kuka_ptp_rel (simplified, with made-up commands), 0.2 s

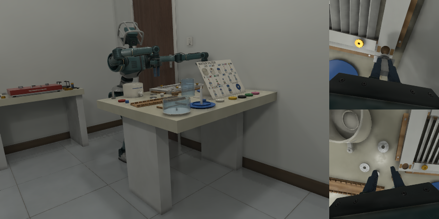R joints 103 34 -93 95 -79 94 53, 472 -131 911, 0 0 -100, -15 99 0, 36. L joints 90 37 -85 40 86 -93 -7, 612 402 841, 1 0 -100, 17 99 0, 17. Torso joints 260. Base. Camera 1787 -1557 1055, -64 73 -22, 76 65 -6

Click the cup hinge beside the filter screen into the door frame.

L: PTP_REL {A1 -0.81, A2 -0.14, A3 0.12, A4 -0.53, A5 -0.15, A6 0.76, A7 -0.40}
L: GRIP(0.2)
